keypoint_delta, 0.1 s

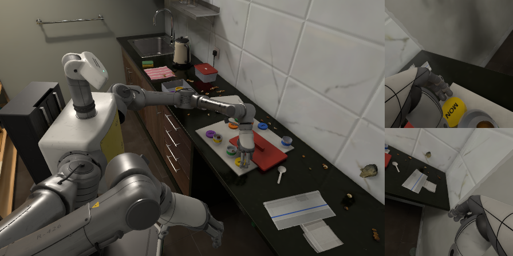R 12 540 296, 0 100 0, 100 0 0, 104, tips 9 -10 133, 25 112 135, 6 113 135, -11 113 131. L 266 826 824, 1 100 -3, -9 3 100, 62, tips 12 -12 134, 26 -90 135, 7 -90 135, -11 -43 71. Base. Camera 855, 2 61 79, 100 -4 0

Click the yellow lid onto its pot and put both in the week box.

R500500500500500500500500499i500500500 L499505500502500491500501510t501495500i500505500m500505500r500500500 B500500500
